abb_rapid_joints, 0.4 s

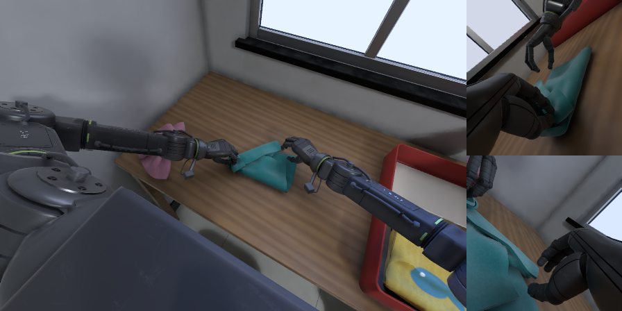R joints 57 23 -93 78 1 2 61, 546 77 47, 26 48 -84, 39 74 54, 25, tips 13 21 105, 18 58 105, 3 58 105, -11 59 102, -23 60 92. L joints 30 75 -73 113 7 0 50, 422 227 38, 27 -27 -93, -65 66 -38, 0, tips 14 -39 102, 19 -50 105, 4 -49 105, -11 -46 101, -24 -46 92. Torso joints 719. Base. Head 30 56. Camera 115 37 617, 48 28 -83, 50 -87 0
T_ROB_R: MoveAbsJ [57.3,23.4,-92.8,77.7,0.6,1.9,61.2], vmax, fine, tool0;
T_ROB_R: g_MoveTo 24.8;
T_ROB_R: Set_thumb [12.7,20.7,104.6];
T_ROB_R: Set_index [17.7,58.1,105.1];
T_ROB_R: Set_middle [3.3,58.1,105.1];
T_ROB_R: Set_ring [-10.7,58.8,102.4];
T_ROB_R: Set_little [-23.2,60.1,91.8];
T_ROB_L: MoveAbsJ [29.6,74.8,-72.7,112.8,7.3,0.3,49.5], vmax, fine, tool0;
T_ROB_L: g_MoveTo 0.0;
T_ROB_L: Set_thumb [13.8,-39.3,101.6];
T_ROB_L: Set_index [19.3,-49.7,105.3];
T_ROB_L: Set_middle [3.6,-49.0,104.6];
T_ROB_L: Set_ring [-10.5,-46.1,100.7];
T_ROB_L: Set_little [-23.5,-46.3,92.0];
Set_torso [718.6];
Set_base [0.0,0.0,0.0];
Set_head [30.1,56.0];

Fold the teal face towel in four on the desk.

T_ROB_R: MoveAbsJ [58.7,17.4,-94.9,67.6,1.0,7.4,61.9], vmax, fine, tool0;
T_ROB_R: g_MoveTo 30.2;
T_ROB_R: Set_thumb [12.7,17.7,104.6];
T_ROB_R: Set_index [17.7,60.1,105.0];
T_ROB_R: Set_middle [3.3,61.1,105.1];
T_ROB_R: Set_ring [-10.7,62.1,102.4];
T_ROB_R: Set_little [-23.2,63.1,91.8];
T_ROB_L: Set_thumb [15.4,-53.0,94.3];
T_ROB_L: Set_index [17.2,-36.9,100.3];
T_ROB_L: Set_middle [3.4,-44.3,102.5];
T_ROB_L: Set_ring [-10.5,-46.0,100.7];
Set_base [-0.1,-0.2,0.0];
